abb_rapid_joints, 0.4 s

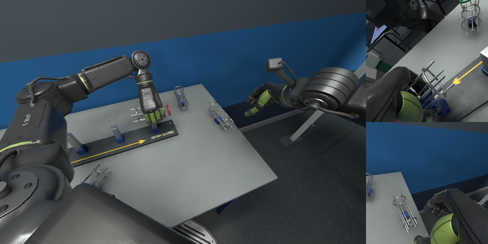R joints 95 38 -88 110 -116 61 -93, 519 -28 1051, 0 43 -90, 100 1 1, 50, tips 15 14 124, 21 80 126, 4 79 125, -12 80 121, -28 82 109. L joints 74 59 -73 86 116 -104 -109, 407 318 945, 3 -1 -100, 75 66 2, 24, tips 15 -25 124, 21 -64 126, 4 -64 125, -13 -58 121, -28 -65 110. Torso joints 420. Base. Camera 95 33 1386, 60 27 -75, 40 -91 0
T_ROB_R: MoveAbsJ [95.3,38.0,-88.4,109.5,-116.5,61.2,-93.0], vmax, fine, tool0;
T_ROB_R: g_MoveTo 50.1;
T_ROB_R: Set_thumb [15.1,14.3,124.4];
T_ROB_R: Set_index [20.7,79.6,125.6];
T_ROB_R: Set_middle [4.1,79.1,125.2];
T_ROB_R: Set_ring [-12.2,80.0,121.4];
T_ROB_R: Set_little [-27.6,82.0,109.0];
T_ROB_L: MoveAbsJ [73.9,59.5,-73.1,86.0,115.9,-104.1,-108.8], vmax, fine, tool0;
T_ROB_L: g_MoveTo 23.6;
T_ROB_L: Set_thumb [14.9,-25.3,124.2];
T_ROB_L: Set_index [20.5,-64.1,125.7];
T_ROB_L: Set_middle [3.9,-63.7,125.2];
T_ROB_L: Set_ring [-12.6,-57.8,121.2];
T_ROB_L: Set_little [-28.0,-64.7,109.8];
Set_torso [419.9];
Set_base [0.0,0.0,0.0];

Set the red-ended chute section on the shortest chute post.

T_ROB_R: g_MoveTo 50.4;
T_ROB_R: Set_thumb [15.0,14.4,124.4];
T_ROB_R: Set_middle [4.1,79.9,125.9];
T_ROB_R: Set_ring [-12.2,80.2,121.4];
T_ROB_R: Set_little [-27.6,82.1,108.9];
T_ROB_L: MoveAbsJ [72.8,59.3,-73.3,85.8,115.2,-103.1,-109.7], vmax, fine, tool0;
T_ROB_L: g_MoveTo 8.9;
T_ROB_L: Set_thumb [14.6,-42.4,119.7];
T_ROB_L: Set_index [20.2,-54.2,122.6];
T_ROB_L: Set_middle [4.3,-58.9,123.1];
T_ROB_L: Set_ring [-12.5,-57.6,121.1];
T_ROB_L: Set_little [-28.4,-63.5,109.4];
Set_base [-0.1,0.0,0.0];
